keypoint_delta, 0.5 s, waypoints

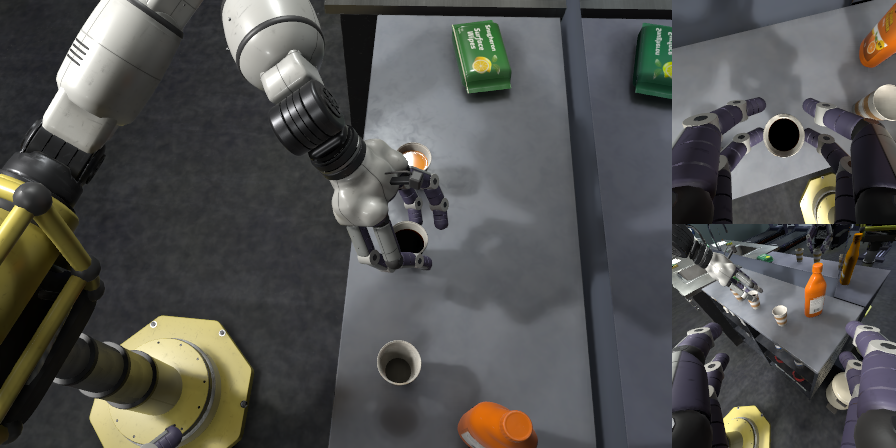R -220 719 -68, 67 49 56, 58 12 -81, 202, tips 29 -117 235, 29 116 235, -29 116 235, -29 -116 235. L 74 894 388, 51 83 -23, -41 0 -91, 60, tips 29 43 234, 29 -43 235, -29 -45 235, -29 46 235. Camera 1015, -8 90 43, 100 9 0

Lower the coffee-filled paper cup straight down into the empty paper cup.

R500500500 L496425464498501497501501505t500500500i500500500m500508498r500492498
